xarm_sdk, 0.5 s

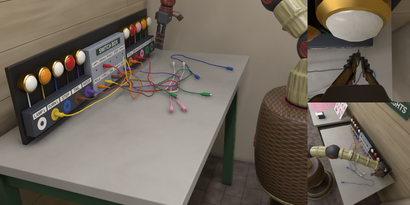R 751 -454 874, 23 0 -97, 1 -100 0, 13. Base. Camera 127 1161 1331, 35 -84 -42, -93 -37 -4
arm.set_servo_cartesian([751.4, -453.8, 873.6, 179.8, -13.3, 0.6])
arm.set_gripper_position(81)
base.move(0.0, 0.0, 0.0)

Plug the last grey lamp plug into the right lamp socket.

arm.set_servo_cartesian([763.2, -452.6, 873.9, 179.8, -13.8, 1.0])
arm.set_gripper_position(48)
base.move(0.1, 0.0, 0.0)
